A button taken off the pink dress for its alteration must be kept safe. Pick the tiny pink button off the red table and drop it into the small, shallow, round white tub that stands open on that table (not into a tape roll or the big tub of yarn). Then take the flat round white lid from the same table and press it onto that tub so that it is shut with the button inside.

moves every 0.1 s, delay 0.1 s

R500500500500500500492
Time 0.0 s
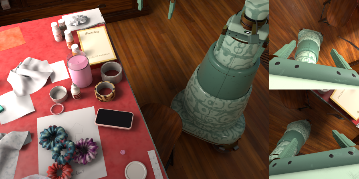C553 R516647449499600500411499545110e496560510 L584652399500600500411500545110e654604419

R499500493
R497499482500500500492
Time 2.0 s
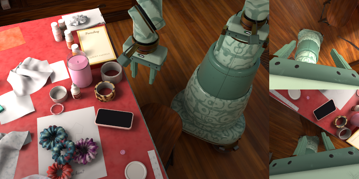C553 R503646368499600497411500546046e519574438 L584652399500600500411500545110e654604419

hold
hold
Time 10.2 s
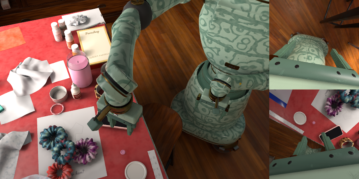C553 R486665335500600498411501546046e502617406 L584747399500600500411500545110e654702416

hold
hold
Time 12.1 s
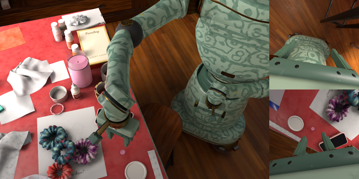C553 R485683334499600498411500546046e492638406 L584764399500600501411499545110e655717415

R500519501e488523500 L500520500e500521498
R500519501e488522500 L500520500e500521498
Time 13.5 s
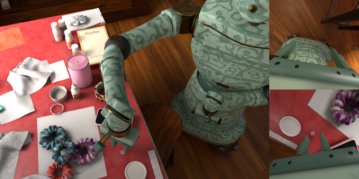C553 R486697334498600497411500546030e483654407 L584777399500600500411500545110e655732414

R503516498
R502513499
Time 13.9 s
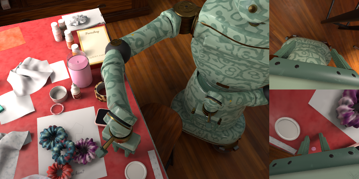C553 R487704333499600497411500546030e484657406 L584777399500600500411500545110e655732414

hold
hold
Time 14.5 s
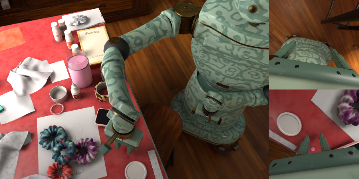C553 R490699337497600494407500538030e481655410 L584777399500600500411500545110e655732414

R521501521497490501500
R517508518498492500500
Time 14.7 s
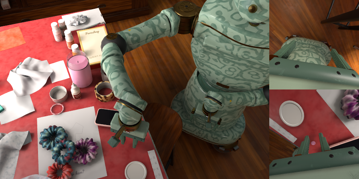C553 R495699341497600491405499530030e478656415 L584777399500600500411500545110e655732414

R511512511
R505512505
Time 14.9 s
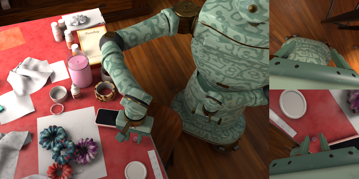C553 R497701344497599490404500527030e477658417 L584777399500600500411500545110e655732414

R502508502
R501502501
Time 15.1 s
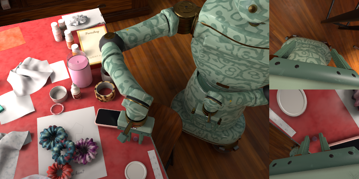C553 R498704344497600491404500527030e477659417 L584777399500600500411500545110e655732414

hold
hold
R501501501
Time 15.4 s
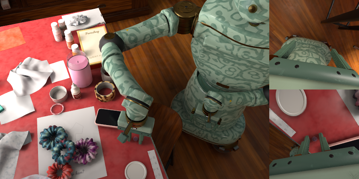C553 R498704344497600491404500527030e477659417 L584777399500600500411500545110e655732414

R502503503
R501504503
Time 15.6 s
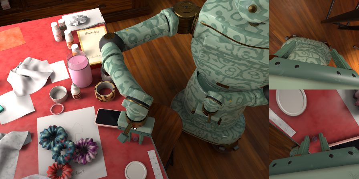C553 R498704344497600491404500527030e477659417 L584777399500600500411500545110e655732414

R500504501
R500503500
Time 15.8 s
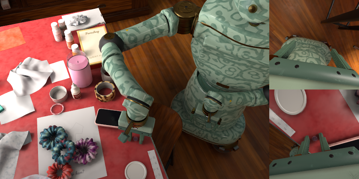C553 R498705345497600491404500527030e477660418 L584777399500600500411500545110e655732414

R500503500500500500485
hold
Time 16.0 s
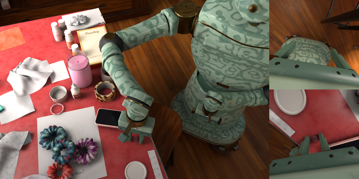C553 R498705345497600490404500527030e477660418 L584777399500600500411500545110e655732414

hold
hold
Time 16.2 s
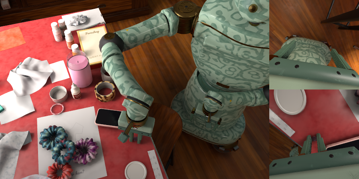C553 R498705345497600490404500527017e477660418 L584777399500600500411500545110e655732414

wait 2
R500500500
R500495500
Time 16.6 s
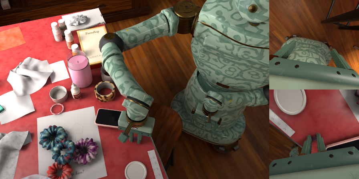C553 R498705345497600491404500527017e477660418 L584777399500600500411500545110e655732414

R501488500
R501482501
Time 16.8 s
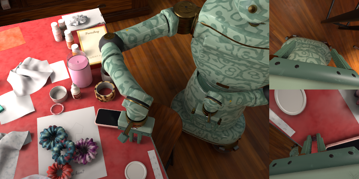C553 R498703345497600491404500527016e477658417 L584777399500600500411500545110e655732414

R500482501
R500485500
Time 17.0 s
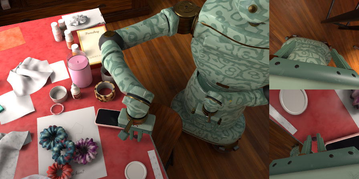C553 R498699345497600490404500527016e477656417 L584777399500600500411500545110e655732414

R500489500
hold
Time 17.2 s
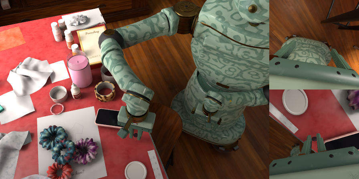C553 R498696345498600490404500527016e477654417 L584777399500600500411500545110e655732414

hold
hold
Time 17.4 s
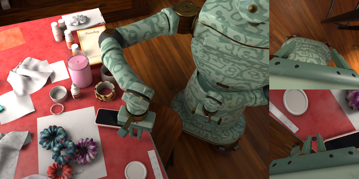C553 R498696345498600491404500527016e477654417 L584777399500600500411500545110e655732414

R494491505500503500500
R485482509501508500500
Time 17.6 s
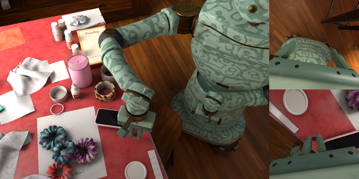C553 R497695346497600491404500529016e477653418 L584777399500600500411500545110e655732414

R476476514502512500500
R470473518502514500500
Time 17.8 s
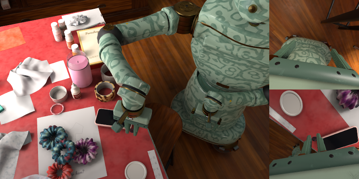C553 R492690348497600492407500537016e476650421 L584777399500600500411500545110e655732414

R464473522502515499500
R461476524502516499500
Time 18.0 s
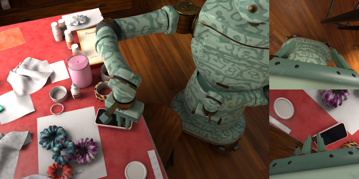C553 R485684353497600494412500547016e474646425 L584777399500600500411500545110e655732414

R459481524502517499500
R457485525502517499500
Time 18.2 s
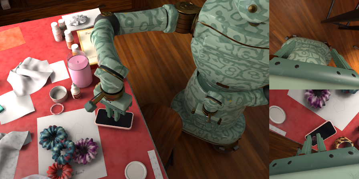C553 R476680358497600495418500558016e473644430 L584777399500600500411500545110e655732414

R456490526502517499500
R456493527502517500500
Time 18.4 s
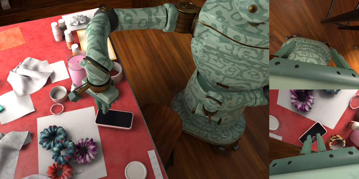C553 R466678364498600497427501568016e472642434 L584777399500600500411500545110e655732414

R456496527502516500500
R455498526501516499500
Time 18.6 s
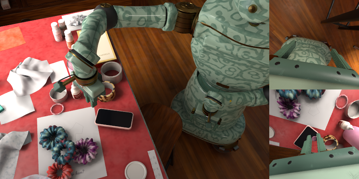C553 R457677370498600499435500576016e471642438 L584777399500600500411500545110e655732414

R455500526501517499500
R456500526501517499500
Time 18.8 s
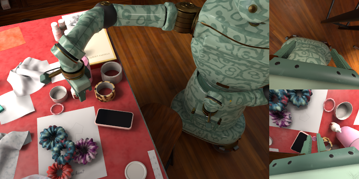C553 R447677375500600499446500584016e471642440 L584777399500600500411500545110e655732414

R456499526501516499500
R456500526501516499500
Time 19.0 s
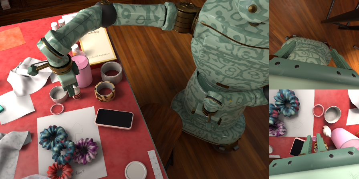C553 R437677381501600500457500590016e471642441 L584777399500600500411500545110e655732414

R460505523501515499500
R465511520501513499500
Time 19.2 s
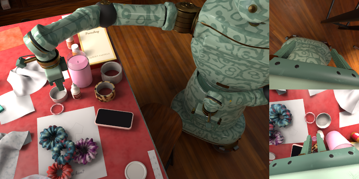C553 R428678386503600501467500595016e471642439 L584777399500600500411500545110e655732414

R474517515501509500500
R482521510500505501500
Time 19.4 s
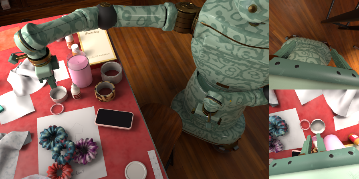C553 R422681390504600501475500597016e471643437 L584777399500600500411500545110e655732414

R490520505500502501500
R496516502
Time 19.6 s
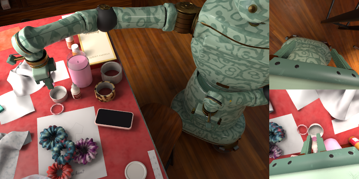C553 R419686391504600501476500597016e471645437 L584777399500600500411500545110e655732414

R499509500
hold
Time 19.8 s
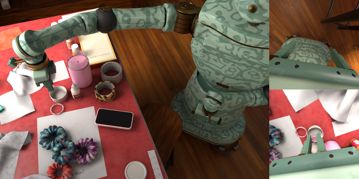C553 R419688391503600501476500597016e470647438 L584777399500600500411500545110e655732414

hold
hold
R507508503
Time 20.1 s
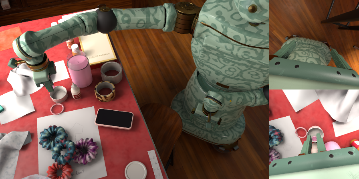C553 R419689391503600501476500597016e470647438 L584777399500600500411500545110e655732414

R513517504
R512522505
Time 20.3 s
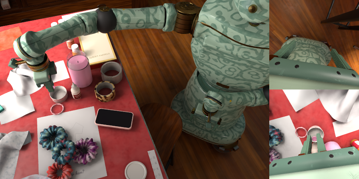C553 R421691392503600501476500597016e469649443 L584777399500600500411500545110e655732414

R509522503
R505520501
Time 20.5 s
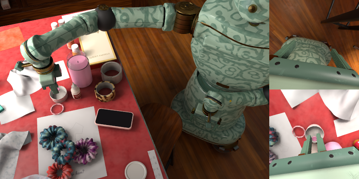C553 R423696393503600501476499597016e469651446 L584777399500600500411500545110e655732414

R502515501
R500508501
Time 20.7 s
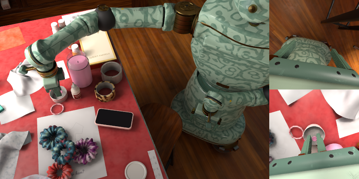C553 R424700393503600501476499597016e469652447 L584777399500600500411500545110e655732414

hold
hold
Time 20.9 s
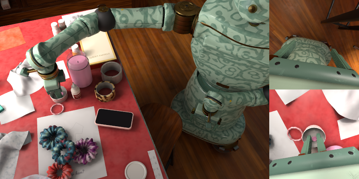C553 R424702393503600501476500597016e469653447 L584777399500600500411500545110e655732414

hold
R501499500500500500508
hold
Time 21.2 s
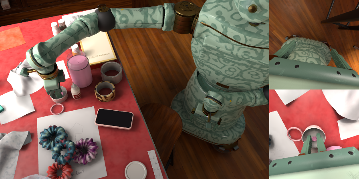C553 R424702393503600501476500597016e469653447 L584777399500600500411500545110e655732414

hold
hold
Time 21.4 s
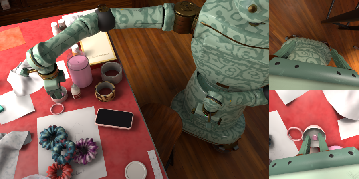C553 R424701393503600501476500597024e469653447 L584777399500600500411500545110e655732414

R500493500
R500480500
